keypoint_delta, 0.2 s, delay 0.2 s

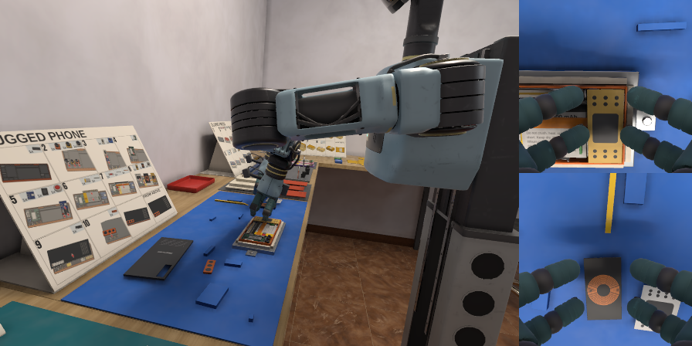R 19 287 961, -26 97 3, 11 0 99, 35, tips 19 -26 110, 19 25 110, -19 26 110, -19 -26 110. L 18 300 785, -26 96 6, 23 0 97, 30, tips 19 23 110, 19 -24 110, -19 -21 110, -19 20 110. Base. Camera 326, 1 21 98, 100 -6 0

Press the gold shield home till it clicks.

R500500500499500495500500504t500499500i500501500m500500500r500500500 L499497500497499485505500516t500493498i500506498m500504498r500496498 B500500500
